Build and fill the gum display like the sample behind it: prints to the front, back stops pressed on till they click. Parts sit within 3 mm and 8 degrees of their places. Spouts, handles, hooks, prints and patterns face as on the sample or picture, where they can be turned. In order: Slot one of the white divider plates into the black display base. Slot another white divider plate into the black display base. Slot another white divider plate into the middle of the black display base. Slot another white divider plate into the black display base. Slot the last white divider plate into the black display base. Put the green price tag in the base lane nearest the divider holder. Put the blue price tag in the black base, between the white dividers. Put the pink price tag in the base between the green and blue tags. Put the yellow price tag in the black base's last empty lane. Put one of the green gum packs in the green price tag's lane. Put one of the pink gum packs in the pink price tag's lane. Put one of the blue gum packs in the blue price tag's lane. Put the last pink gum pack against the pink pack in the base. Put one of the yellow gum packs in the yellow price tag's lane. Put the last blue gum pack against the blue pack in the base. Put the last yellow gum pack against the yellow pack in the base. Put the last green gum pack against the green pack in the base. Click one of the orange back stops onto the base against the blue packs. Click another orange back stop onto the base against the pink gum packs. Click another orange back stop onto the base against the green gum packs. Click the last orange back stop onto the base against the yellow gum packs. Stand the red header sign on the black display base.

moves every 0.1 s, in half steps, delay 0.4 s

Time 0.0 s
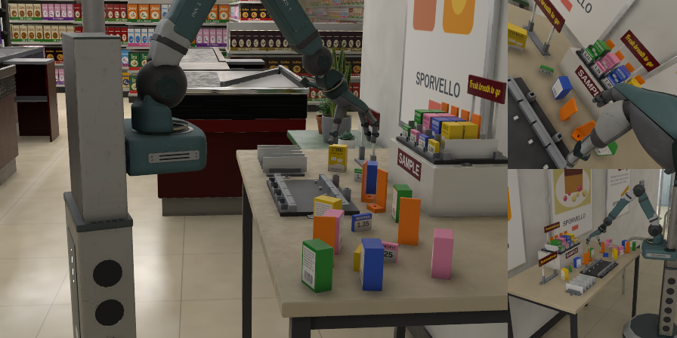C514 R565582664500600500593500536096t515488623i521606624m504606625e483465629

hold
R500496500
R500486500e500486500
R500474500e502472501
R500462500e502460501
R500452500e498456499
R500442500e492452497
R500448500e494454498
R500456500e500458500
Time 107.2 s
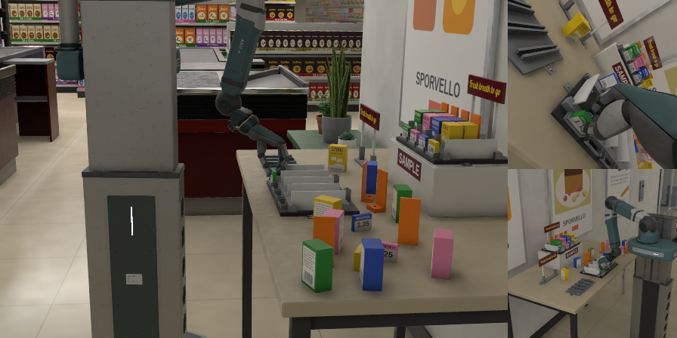C514 R516615705510595472599492508008t515535624i521557626m504559626e498479710

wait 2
Rt501503499i500497499
Rt500501500i500499500m500499500
Rt500498500i500502500m500502500
Rt500496500i500505500m500505500
Rt500493500i500510499m500508500
Ri500508499m500505500
Rt500498500i500504500
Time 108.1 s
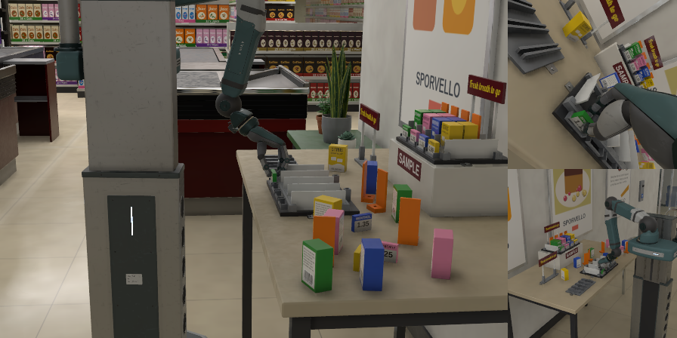C514 R516615705510595472599492508010t515533625i521558626m504559626e498479710

hold
R500492500i500499500
R500474500
R500456500
R500440500
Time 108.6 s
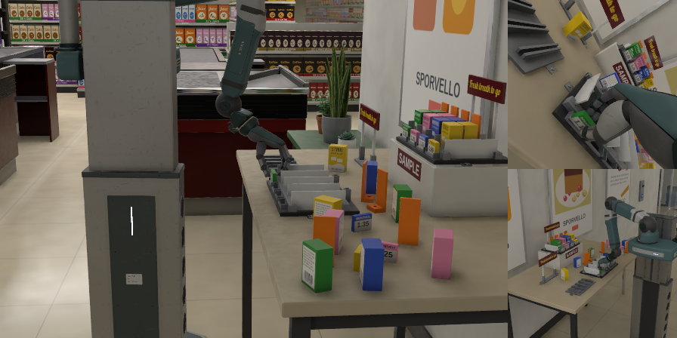C514 R516615705510595472599492508023t515528625i521566626m504565626e498479710

R500440500
R500454500
R500472500
hold
R500498500
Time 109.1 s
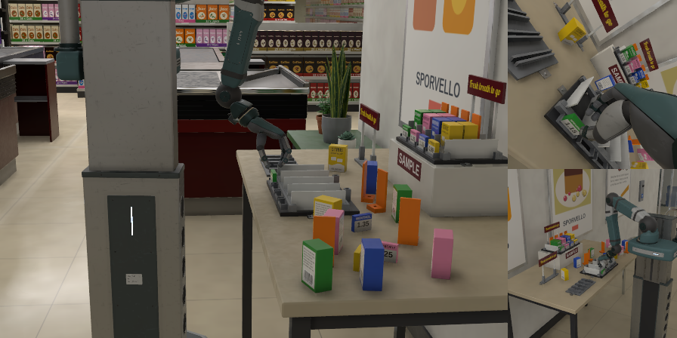C514 R516603706510595472599492508022t515528625i521565626m504565626e493467712

hold
hold
B500500496
B500500484
B500500467
R498500499 B500500450
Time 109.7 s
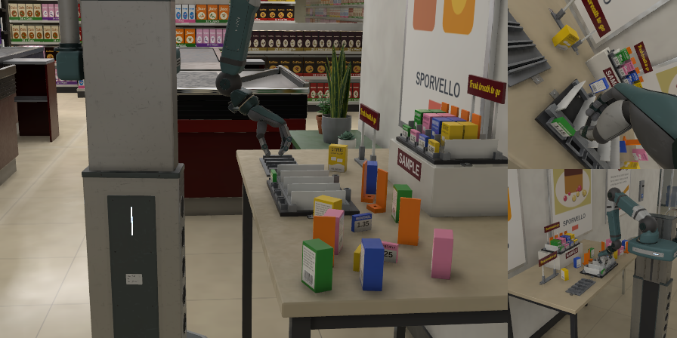C514 R516600706510595472599492508022t515528625i521565626m504565626e492463712

B500500439
B500500433
B500500432
R501500498 B500500435
B500500442
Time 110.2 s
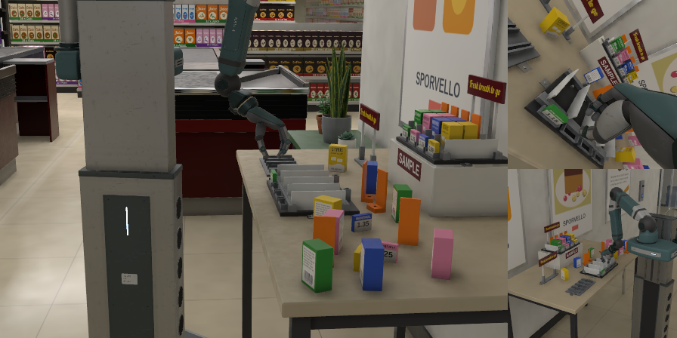C514 R513600690505595470599492492022t515528625i521565626m504565626e490463702

B500500455
R499498502 B500500472
B501500487
B510500487
B524499472
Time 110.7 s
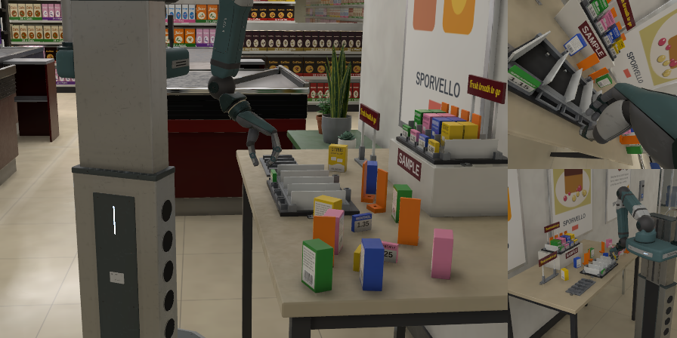C514 R506600672499595470596492473022t515528625i521565626m504565626e485463687

B537499453
B543498445
B542498447
B533499458
B518499477
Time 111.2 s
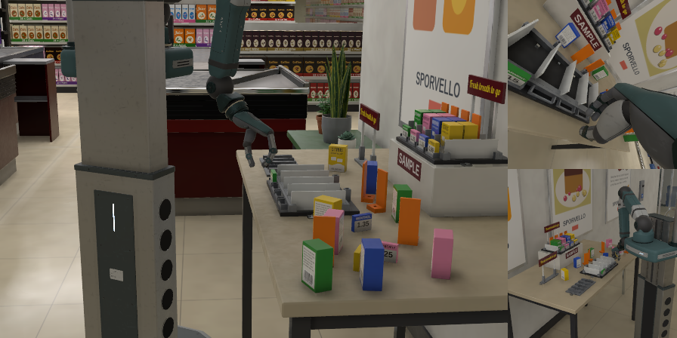C514 R505599671497595470593492464022t515528625i521565626m504565626e486463688

hold
R498500496
hold
hold
hold
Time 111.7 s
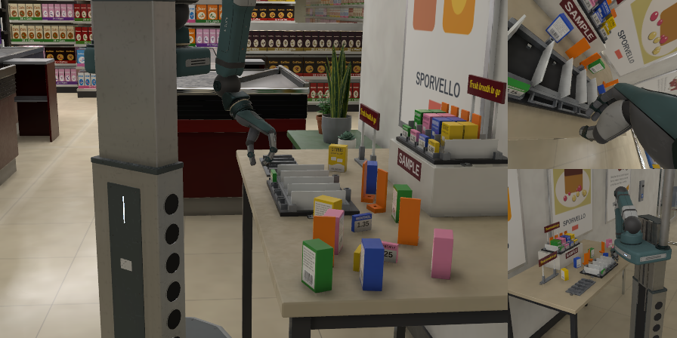C514 R505599673493595471587492452022t515528625i521565626m504565626e488463693

hold
R501500496
R516500484504504498500
R531500468506510494500
R547498447509516489500
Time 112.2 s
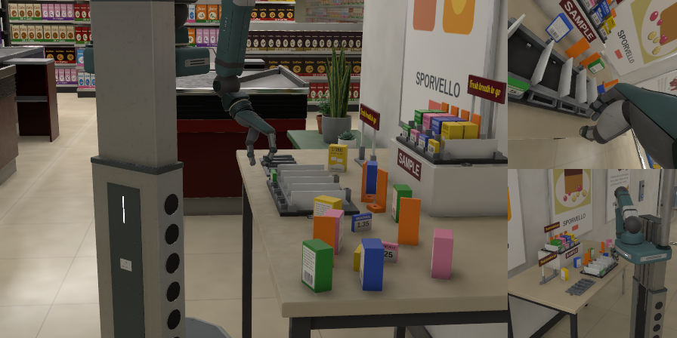C514 R505599673493595471588492452022t515528625i521565626m504565626e488463693

R560498432513520487500
R570500424514522486500
R573500423514522486500
R573500423514522486500
R573502423514522486500
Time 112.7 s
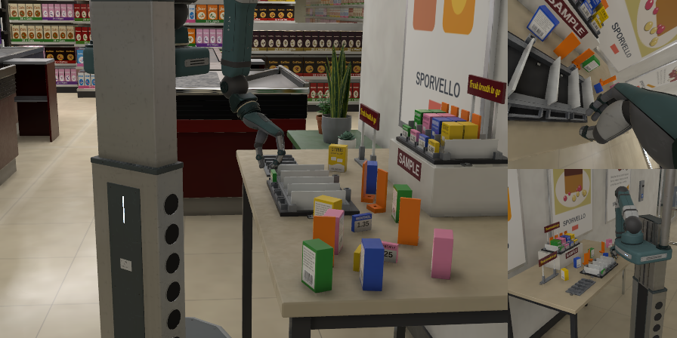C514 R515599663496598478581490443022t515528625i521565626m504565626e487462692

R574504422514522486500
R573504423514522486500
R573506423514522486500
R570508424514522486500
R570512424513522484500
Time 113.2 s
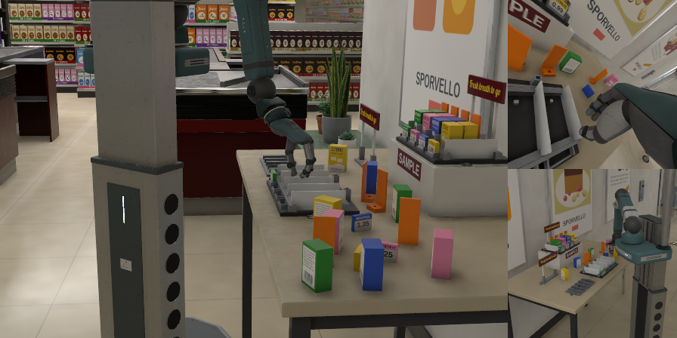C514 R535600643506600492567490426022t515528625i521565626m504565626e489468690

R571514425513522484500
R568522430512520486500
R561528437511518488500
R544532455508514491500
R525530473504508493500
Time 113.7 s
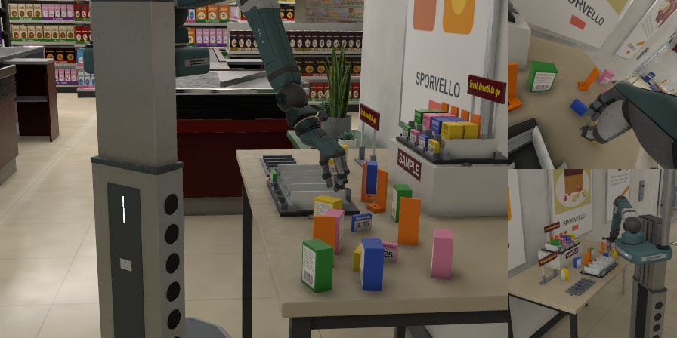C514 R556603622519598504547495412022t515528625i521565626m504565626e492484686

R509520489
hold
hold
hold
hold
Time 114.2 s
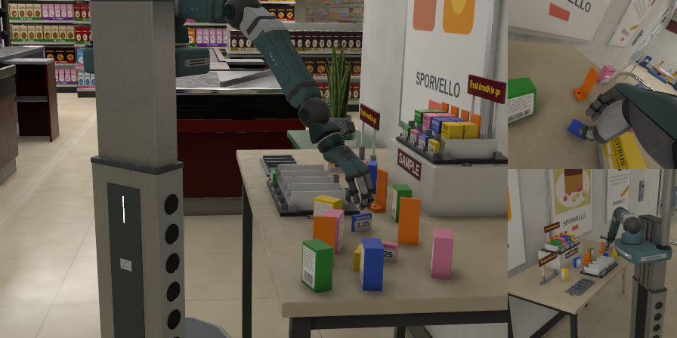C514 R565610613525597508539497408022t515528625i521565626m504565626e493503685

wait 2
R500514500498496503500
R503530499498492506500
R502538501498494506500
R500532500
R497520501
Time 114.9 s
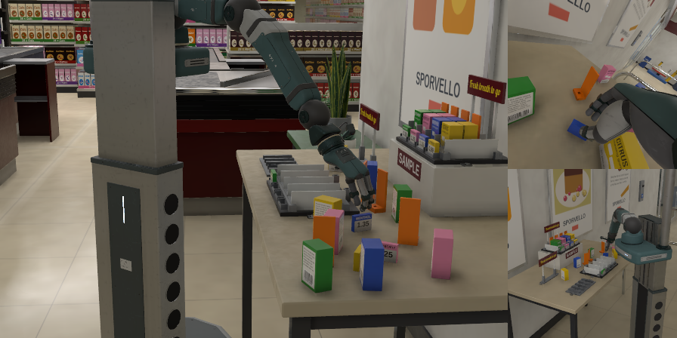C514 R565611613524597507540497408022t515528625i521565626m504565626e493504685

hold
hold
hold
Rt500506500i500495500m500494500
hold
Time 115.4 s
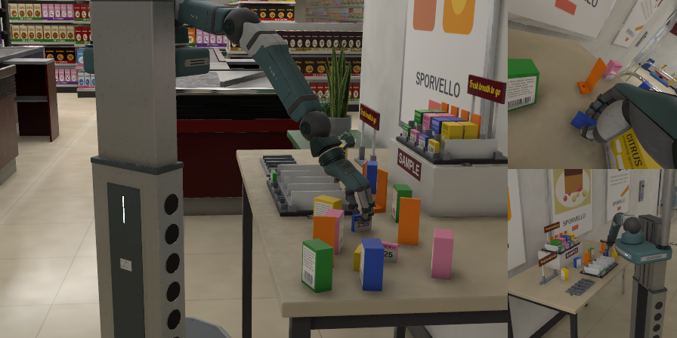C514 R565617613521597507543497410022t515528625i521565626m504565626e493511685

Ri500494500m500494500
Rt500505500i500494500m500494500
Rt500505500i500494500m500494500
Rt500501499i500497499m500499499
Rt501505498i500497499m500499499
Rt501507497i499497498m500499498
Rt501508498m500498499
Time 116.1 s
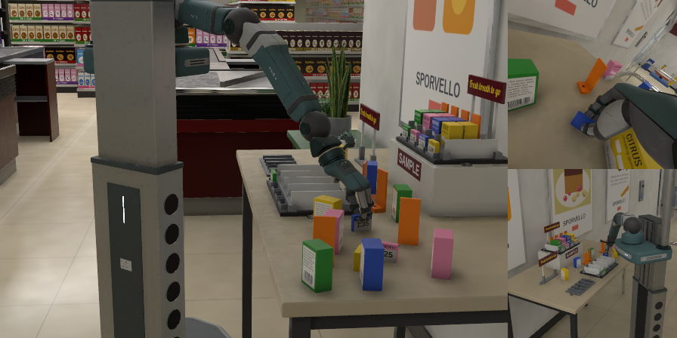C514 R565617613522597507543497410010t515534625i521559626m504558626e493511685

hold
R500486500t501506499i500496499
R500466500
R501442503499494504500
R501424510498486513500
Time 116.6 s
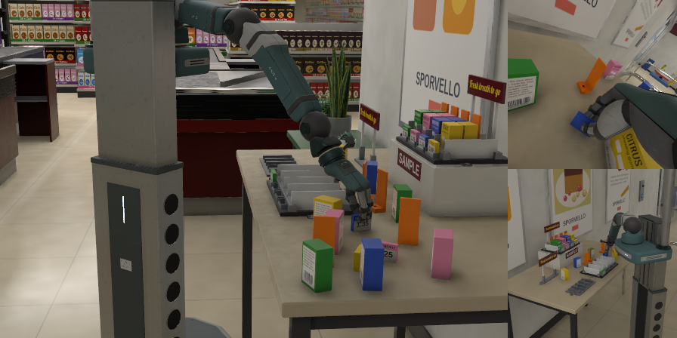C514 R565617613522597507543497410008t515535624i521558625m504558625e493511685

R498426521498470525500
R496448531496454538500
R494470537499442545500
R493482539501438546500
R495486540500436543500
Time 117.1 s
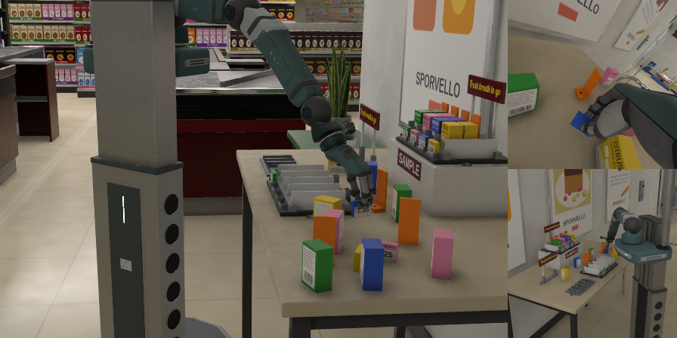C514 R565604615515599507549499413008t515535625i521558626m504558625e494496685

R492488541502434540500
R490492541505434539500
R490494541507432536500
R490496541509432533500
R488496540511430531500
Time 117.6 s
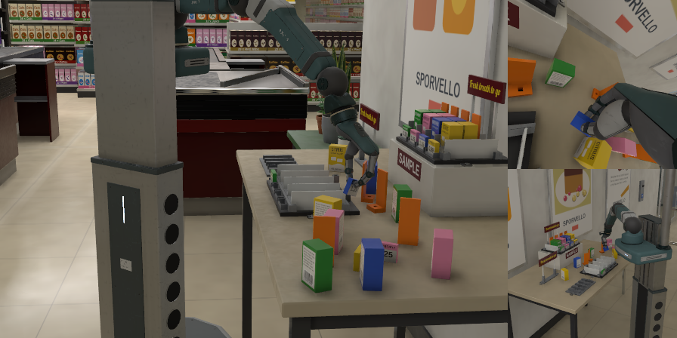C514 R561598624473596502583524450008t515535625i521558626m504558625e497493688

R486496539513430528500t500506498
R485496541514430526500
R483496539518430524500
R481498540521428523500
R479498539523430520500
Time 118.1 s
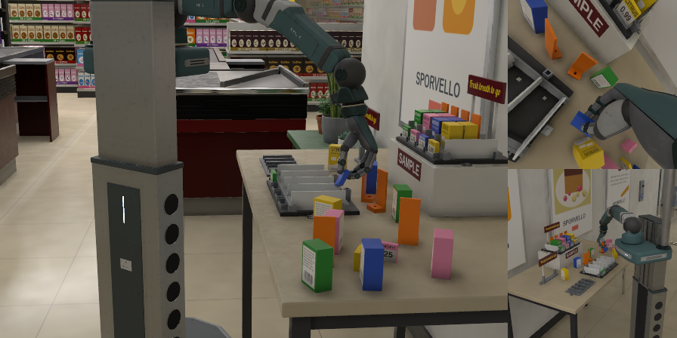C514 R557596634449584482585553508008t515535625i521558626m504558625e501499692

R482496538524430518500
R480498537528430516500
R478498536531432516500
R477498535534434513500
R477498535537434510500
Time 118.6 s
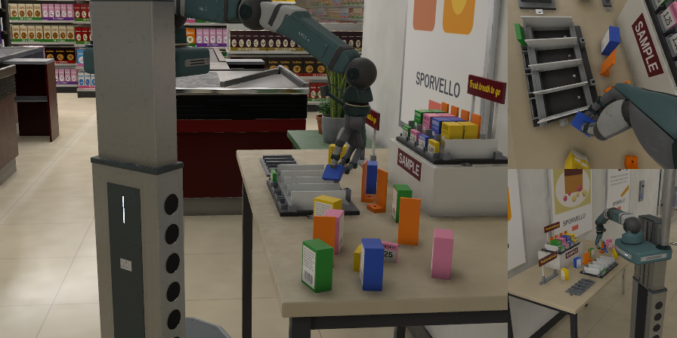C514 R552595644452579462548560564008t515535624i521558626m504558625e503502695

R477498535539436509500
R475496534543436507500
R476496532544440506500
R477498531547444502500
R481500526542452502500
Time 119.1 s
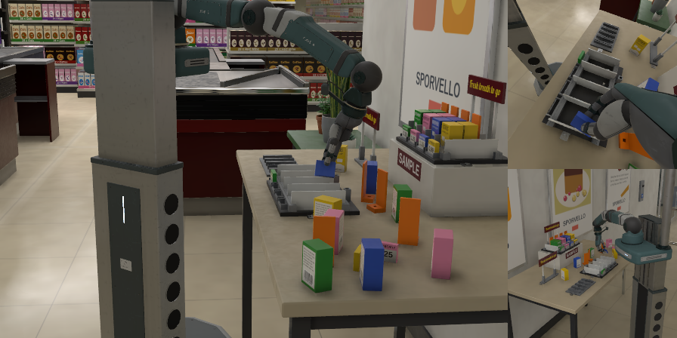C514 R547594654469587462485535593008t515535624i521558626m504558625e505506697

R486498517532466499500
R491500511520480499500
R496500507
hold
hold
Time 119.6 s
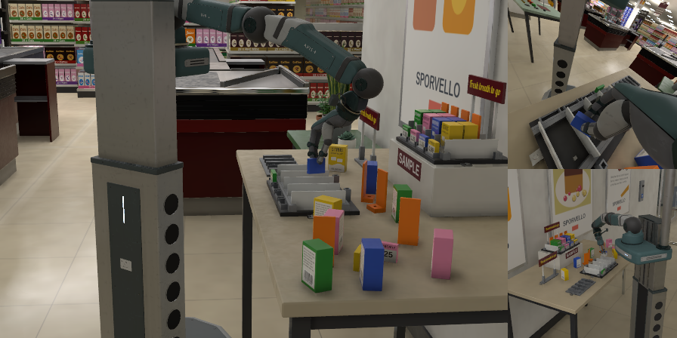C514 R542594662480597486443500582008t515535624i521558626m504558625e505512698

hold
B498500502
B493500508
B485500515
B476500521
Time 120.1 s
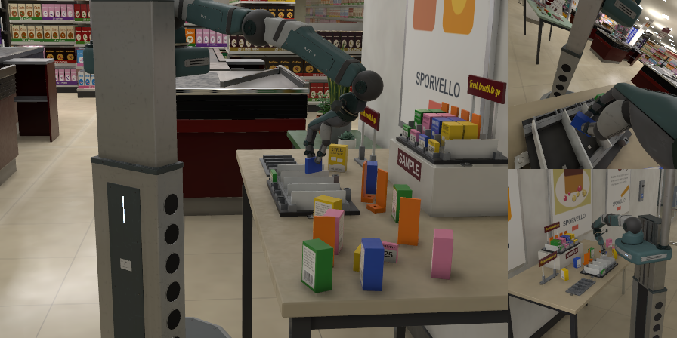C514 R541594663481597488440498580008t515535624i521558626m504558625e505512698

B467500525
R499500497502500501500 B460500532
B454499540
B447499549
R500498500 B442498555
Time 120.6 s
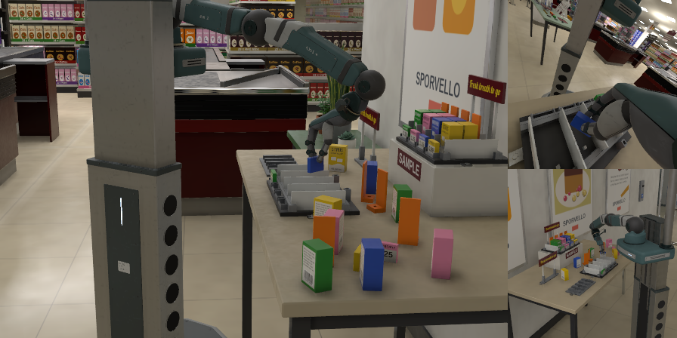C514 R543594665482597487434498575008t515535624i521558626m504558625e503512696

B438498562
R500500500 B434497567
B431497570
R502500501 B429497574
B428496576
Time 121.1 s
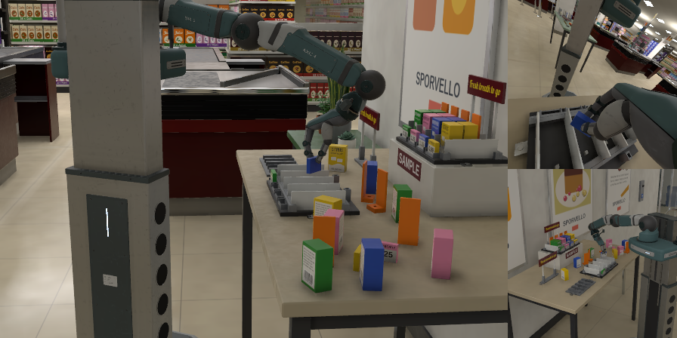C514 R541594664484597484421497561008t515535624i521558626m504558625e496514687

B428496578
B429496577
B432496573
B435496571
B438496567
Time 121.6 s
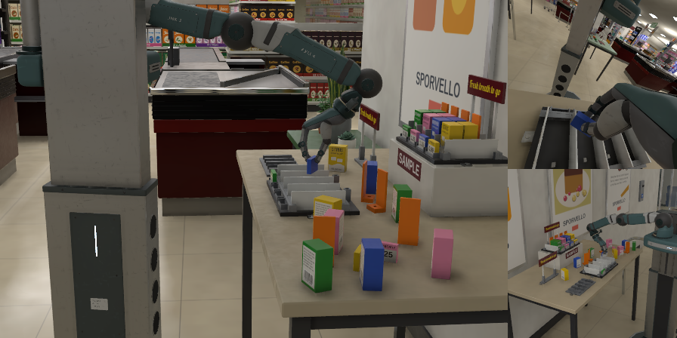C514 R540594663489597480406497535008t515535624i521558626m504558625e490514673

B444497561
R500500500 B449497554
B456498547
B462498539
R500500500 B470499531
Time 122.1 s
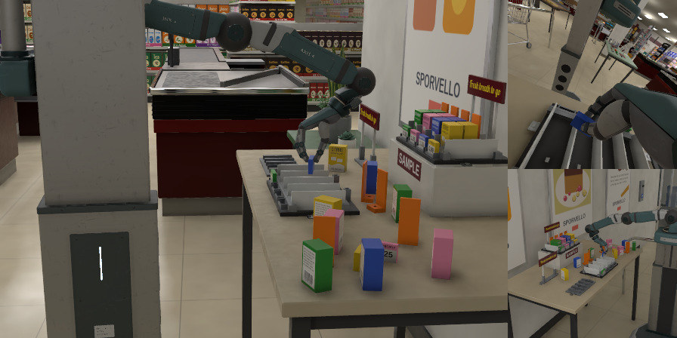C514 R539594663495597478401497510008t515535624i521558626m504558625e488514660

R500500500 B478499523
B486499515
R500500500
hold
hold
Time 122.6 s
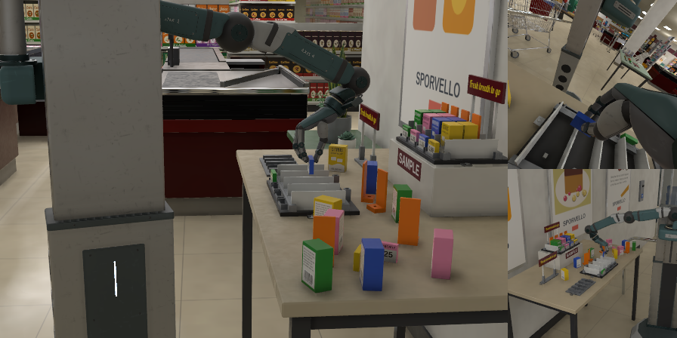C514 R539594662498597477400497497008t515535624i521558626m504558625e489514653

hold
hold
hold
hold
hold
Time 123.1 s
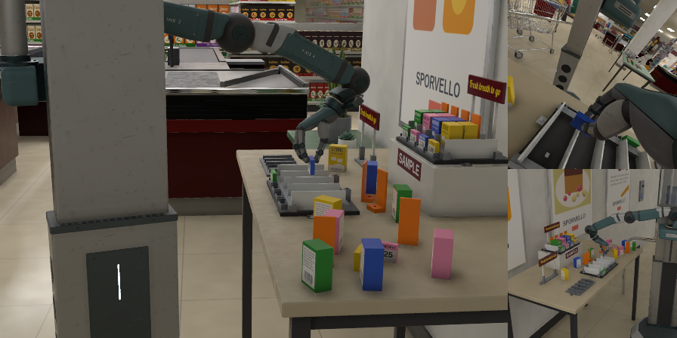C514 R539594662498597477400497496008t515535624i521558626m504558625e489514652

hold
hold
R483492508500498500500 B500500500
R463486516497496501500
R433494528494494501500
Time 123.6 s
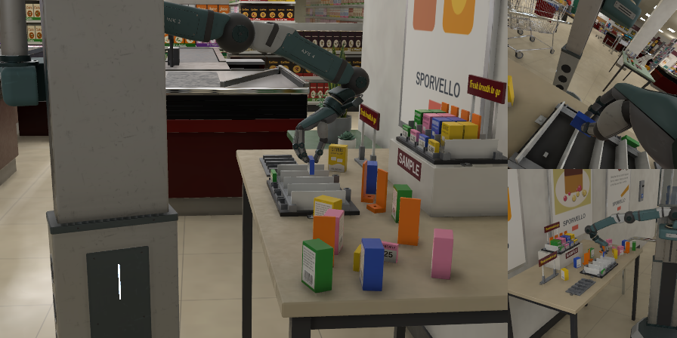C514 R539594662498597477400497495008t515535624i521558626m504558625e489514652

R416516533494492501500
R422546527494492501500
R444568516
R472568506497498501500
R493552500
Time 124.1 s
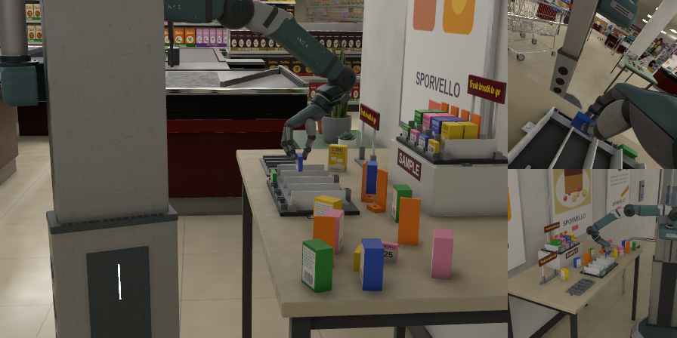C514 R524595669499597474401497490008t515535624i521558626m504558625e487496658

R501528496t499506498i500495498
R501510496
hold
hold
hold
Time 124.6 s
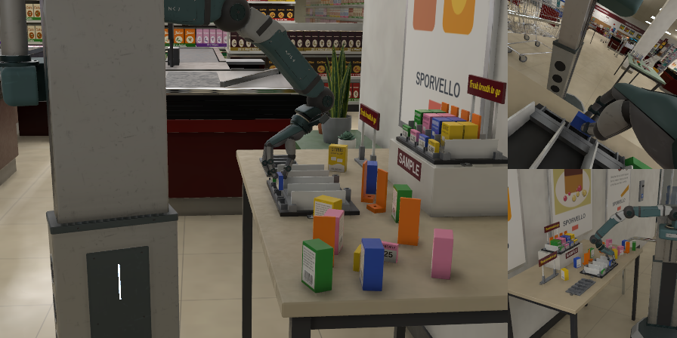C514 R519608670499596472401496489008t514535624i521557625m504558625e486503662

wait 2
R501500503
R502500504498502499500
R501502503497504498500t501506498i499497499
R501506503
R501514503499502497500
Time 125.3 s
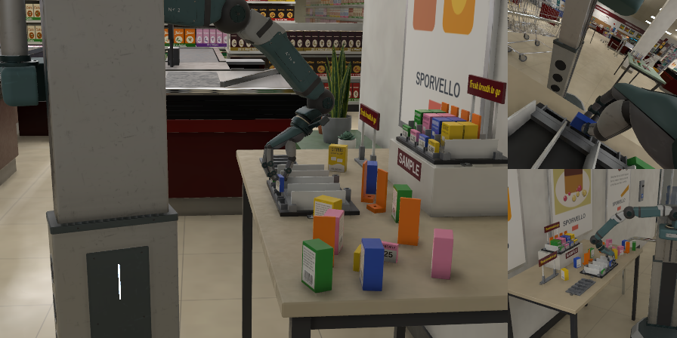C514 R519609670499596472401496489008t514534624i521557625m504558626e486503662

R499520502
R500522500500500500500
R500520500
R500512500
hold
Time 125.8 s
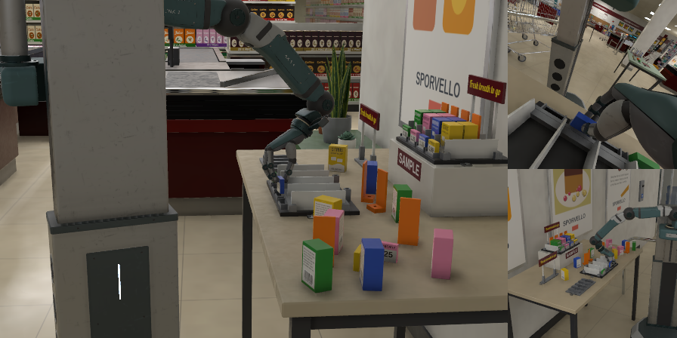C514 R519611670501596471400498491008t514534624i521557625m504558625e486506662

R500500500
hold
hold
Rt502506499
hold
hold
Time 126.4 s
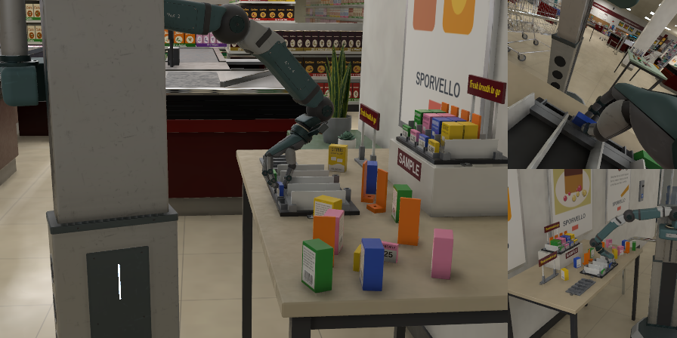C514 R519614670500596471400498491008t514534624i521557625m504558625e486509662

R500500500t500503500i500498500m500499500
Rt499500500i500499500m500501500
Rt500498500i500502500m500502500
Rt500496499i500504499m500504499
Rt500494500i500507500m500507500
Rt501496500i500506500
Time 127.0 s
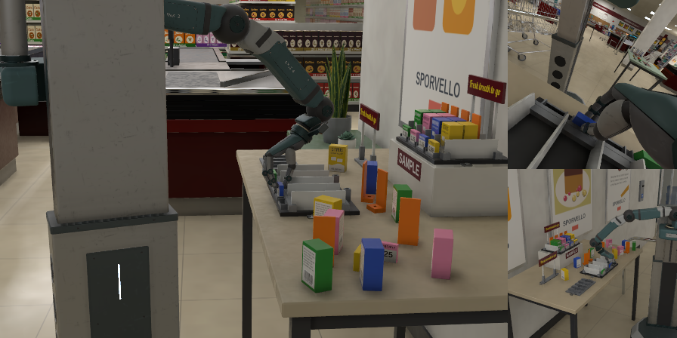C514 R519614670500596471400498491009t514534625i521558626m504558626e486509662

hold
Rm500501500
R500488500
R500470500
R500446500
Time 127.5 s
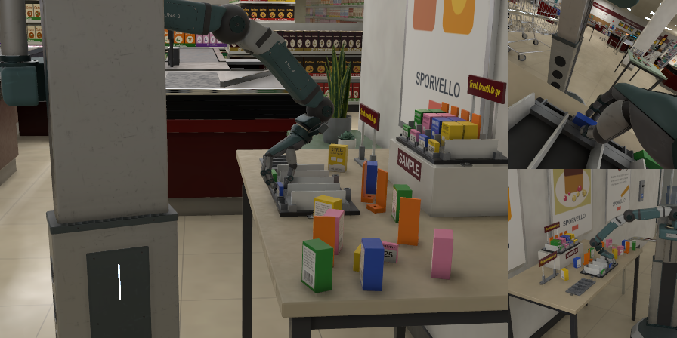C514 R519614670500596471400498491021t515528625i521565625m504565625e486509662

R500426500
R500424500
R501440498
R501464498
hold
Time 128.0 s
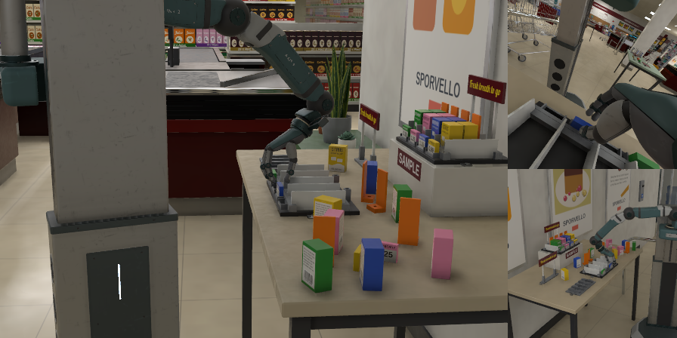C514 R519604670501596471400498491022t515528624i521565625m504566625e486498662

R500498500
hold
hold
B501500497
B502500488
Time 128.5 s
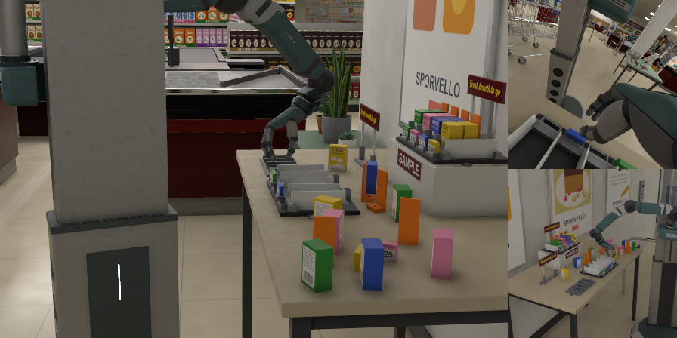C514 R520595670500596471400498491022t515528624i521565625m504566625e485491662

B505500474
B508500460
B511500448
R501500498 B512499439
B513499432
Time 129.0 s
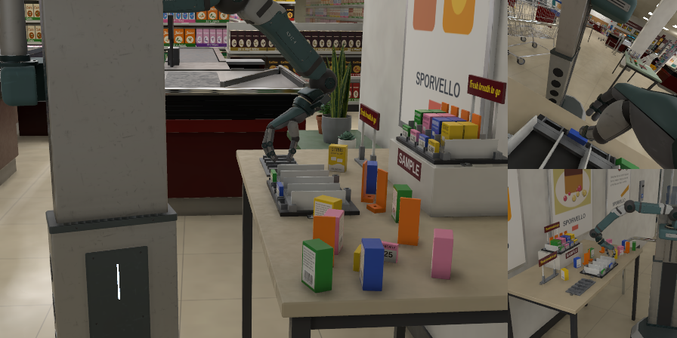C514 R521595667499596471400498495022t515528624i521565625m504566625e487491660

B514499427
B515499424
B515499424
B515499427
B514499432
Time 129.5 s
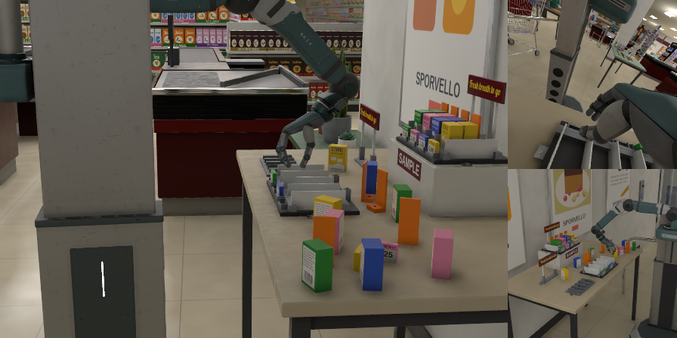C514 R531595645492596472402498521022t515528624i521565625m504566625e494491648

B512499440
B510499450
B507500462
R499498502 B504500476
B502500489
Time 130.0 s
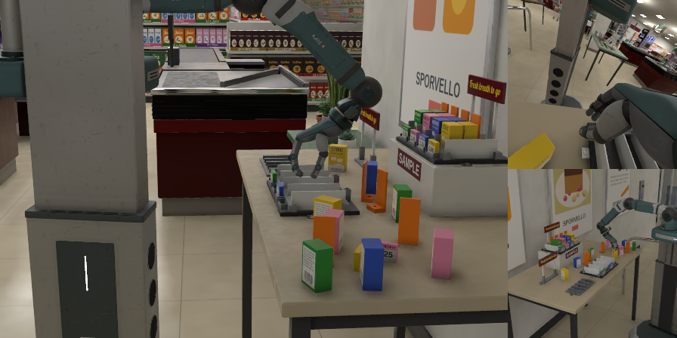C514 R534595624485596475410498543022t515528624i521565625m504566625e499491634

R501500503
hold
R499500502
hold
hold
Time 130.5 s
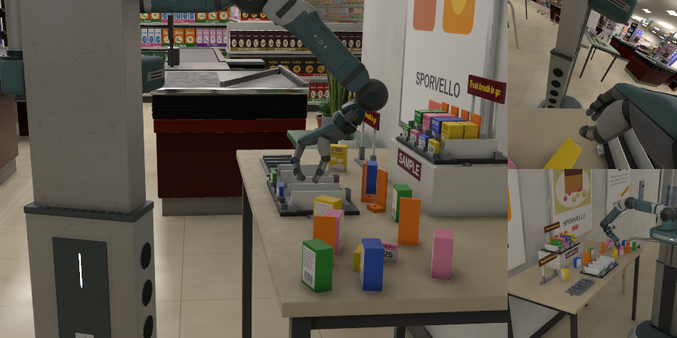C514 R533595617484596476413498550022t515528624i521565625m504566625e500491629

hold
R506492494490510493500t500490500i500510500m500510500
R516484487479524488500t500481500i500519500m500519500
R526482479469540482500
R532488473462552477500
R535494468460560473500
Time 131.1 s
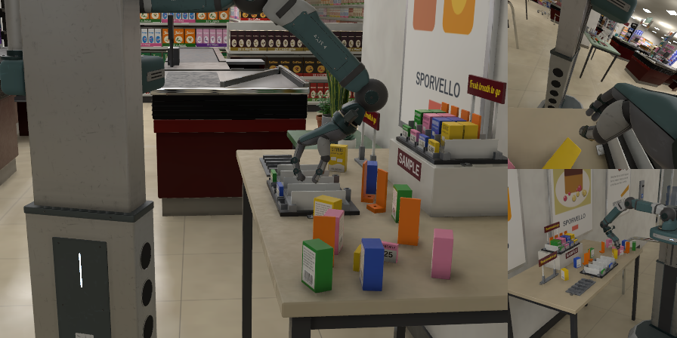C514 R533595617484596475413498550022t515528624i521566625m504566625e500490629

R537498467463564473500
R538498465467566471500
R537500462469568470500
R535502461474570471500
R535502461478570471500
